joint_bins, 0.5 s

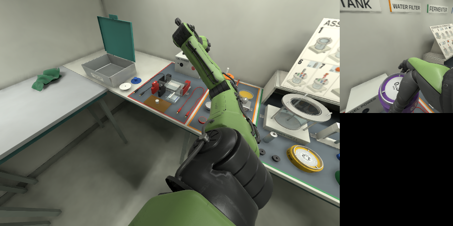R joints 36 66 89 -105 110, 457 -695 250, 48 -52 -71, -62 -77 14, 96, tips 8 -20 119, 21 116 118, 4 103 123, -14 99 121. Torso joints 625. Base. Camera 106 -60 517, 42 -50 -76, -76 -65 0

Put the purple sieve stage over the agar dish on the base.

128 128 128 128 128 255 128 128 128 128 128 128 128 128 128 128 128 128 128 63 132 103
